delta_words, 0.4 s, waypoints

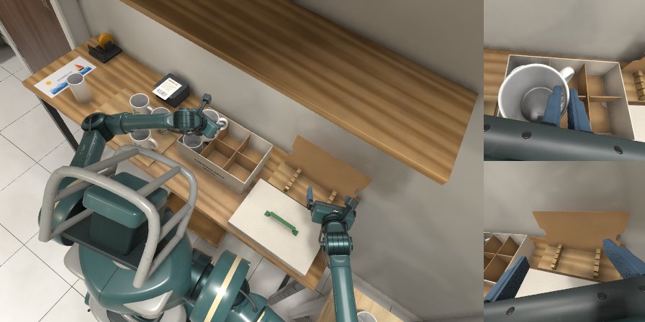R 365 851 392, 19 47 86, 98 0 -21, 110. L 5 918 687, 47 73 50, 72 0 -69, 11. Base. Camera 1149, 9 86 50, 99 -11 0

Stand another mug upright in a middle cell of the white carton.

R right 0 tipaway 0 L right 61 up 1 near 14 ccw 1 close 10
